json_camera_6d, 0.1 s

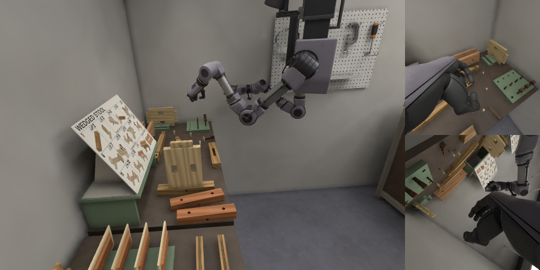R 175 -315 1544, -91 -18 38, -42 43 -80, 36, tips 15 21 124, 23 73 126, 5 73 125, -13 73 122, -33 73 109. L -29 -209 1257, 22 59 78, 97 -10 -21, 11, tips 16 -28 108, 22 -65 109, 5 -43 75, -11 -40 66, -27 -38 60. Base. Camera 1416, -5 -91 -40
{"right": {"position": [0.175, -0.315, 1.544], "rotation": [0.020, 0.887, 0.461, -0.420, 0.426, -0.801], "gripper": 0.036, "thumb": [0.015, 0.021, 0.124], "index": [0.023, 0.073, 0.126], "middle": [0.005, 0.073, 0.125], "ring": [-0.013, 0.073, 0.122], "little": [-0.033, 0.073, 0.109]}, "left": {"position": [-0.029, -0.209, 1.257], "rotation": [0.048, -0.803, 0.594, 0.974, -0.095, -0.207], "gripper": 0.011, "thumb": [0.016, -0.028, 0.108], "index": [0.022, -0.065, 0.109], "middle": [0.005, -0.043, 0.075], "ring": [-0.011, -0.040, 0.066], "little": [-0.027, -0.038, 0.060]}, "base": [0.000, 0.000, 0.000]}

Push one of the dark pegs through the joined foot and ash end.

{"right": {"position": [0.175, -0.314, 1.544], "rotation": [0.020, 0.887, 0.461, -0.422, 0.425, -0.801], "gripper": 0.036, "thumb": [0.015, 0.021, 0.124], "index": [0.023, 0.073, 0.126], "middle": [0.005, 0.073, 0.125], "ring": [-0.013, 0.073, 0.122], "little": [-0.034, 0.073, 0.109]}, "left": {"position": [-0.029, -0.209, 1.257], "rotation": [0.048, -0.804, 0.593, 0.974, -0.094, -0.207], "gripper": 0.011, "thumb": [0.016, -0.028, 0.109], "index": [0.022, -0.065, 0.110], "middle": [0.005, -0.043, 0.074], "ring": [-0.011, -0.040, 0.066], "little": [-0.027, -0.038, 0.060]}, "base": [0.001, -0.033, -0.031]}
